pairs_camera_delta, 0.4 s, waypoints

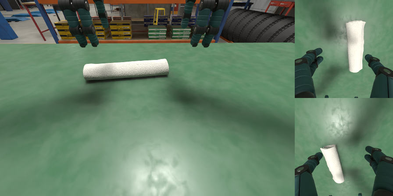R 102 -158 257, -5 70 71, 2 71 -70, 107, tips 0 -63 146, 12 61 147, -12 61 147. L -114 -158 257, 5 70 72, 0 -72 70, 107, tips 0 63 146, 12 -61 147, -12 -62 147. Base. Head 0 43. Camera 1039, 0 -73 -68

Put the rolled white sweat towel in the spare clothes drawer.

R: position x=+0 y=+0 z=+0 rotation rx=+0.1 ry=+0.0 rz=+0.2 grip=+1 thumb thumb_x=+0 thumb_y=+0 thumb_z=+0 index index_x=+0 index_y=+0 index_z=+0 middle middle_x=+0 middle_y=+0 middle_z=+0 | L: position x=+0 y=+0 z=+0 rotation rx=+0.0 ry=-0.1 rz=+0.1 grip=+1 thumb thumb_x=+0 thumb_y=+0 thumb_z=+0 index index_x=+0 index_y=+0 index_z=+0 middle middle_x=+0 middle_y=+0 middle_z=+0 | base forward=+6 left=+5 turn_left=+5.7
